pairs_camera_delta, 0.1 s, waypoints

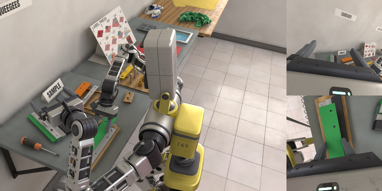R -195 155 1268, -20 94 28, -93 -27 26, 49. L -316 7 919, -69 -43 58, 73 -42 54, 110. Base. Camera 1861, 5 -77 -63

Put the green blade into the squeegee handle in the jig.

R: position x=+10 y=+32 z=-30 rotation rx=-0.2 ry=+0.4 rz=+0.5 grip=-13 | L: position x=+0 y=+0 z=+0 | base forward=+0 left=+0 turn_left=+0.0
